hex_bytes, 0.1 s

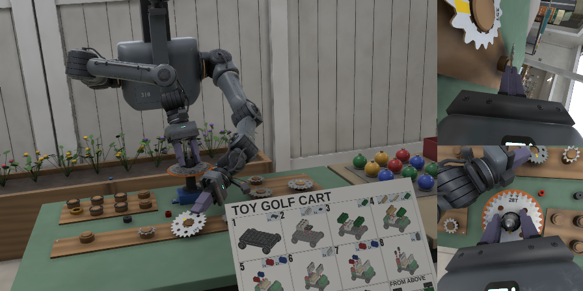R -120 454 1407, 22 88 -43, -89 0 -46, 41. L -95 541 1217, -50 38 -78, -20 -93 -32, 1. Base. Camera 581, -2 28 96, 100 6 0

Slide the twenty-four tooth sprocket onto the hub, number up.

8008008008008008006BC800800800800800800FFE800800800
